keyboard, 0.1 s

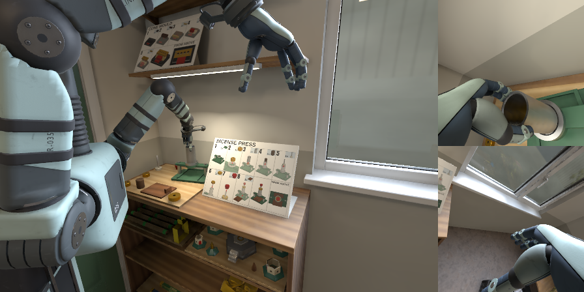R 91 -4 384, 0 100 0, 97 0 23, 81, tips 13 -10 103, 18 89 104, 3 90 105, -11 90 102. L -182 313 1123, 0 100 -1, 26 -1 -96, 48, tips 14 -10 104, 21 -71 105, 5 -69 105, -8 -34 52. Base. Camera 507, -1 26 96, 100 5 0

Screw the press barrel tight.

L> d1 w1 e11 x15 ring 0 0 -1
